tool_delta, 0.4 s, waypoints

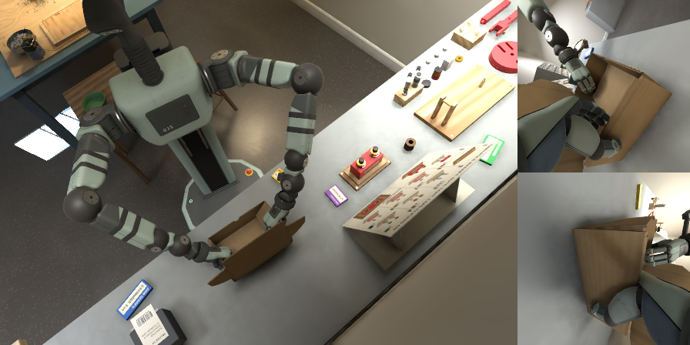R -268 1145 242, 26 76 -60, 84 13 53, 5, tips 13 29 103, 17 48 103, 4 46 105, -11 46 102. L -103 1112 371, 13 97 -20, 83 1 55, 32, tips 12 -17 104, 17 -60 104, 3 -63 104, -11 -65 102. Base. Camera 1170, -13 88 46, 99 15 0

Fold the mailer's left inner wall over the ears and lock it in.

R502501502500499500495t502514494i500498500m500493497r500499500 L499502519494478502473t502476494i500512499m500509499r500509500 B500500500
